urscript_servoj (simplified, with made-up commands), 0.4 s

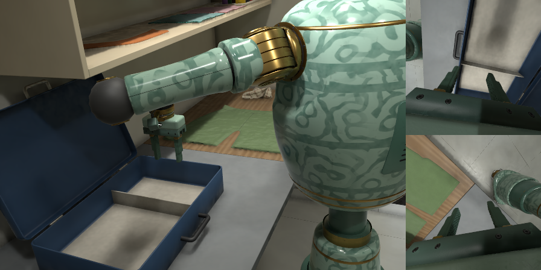R joints 44 37 -41 103 111 -142 9, 440 -240 260, -1 0 -100, -100 0 1, 60. L joints 64 75 -78 122 105 -97 21, 345 349 261, 0 0 -100, 82 57 0, 60. Torso joints 468. Base. Camera -593 744 748, 81 -44 -39, -51 -86 -9
right: servoj([0.7683, 0.6453, -0.7201, 1.7981, 1.9446, -2.4777, 0.1585])
right: rq_move(116)
left: servoj([1.1212, 1.3143, -1.3657, 2.1269, 1.8377, -1.6884, 0.3703])
left: rq_move(117)
set_torso([0.468])
set_base([0.000, 0.000, 0.0000])

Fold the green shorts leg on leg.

right: servoj([0.7667, 0.6465, -0.7179, 1.7982, 1.9443, -2.4768, 0.1559])
left: servoj([1.1219, 1.3137, -1.3656, 2.1289, 1.8373, -1.6888, 0.3729])
set_base([0.005, -0.049, 0.0379])
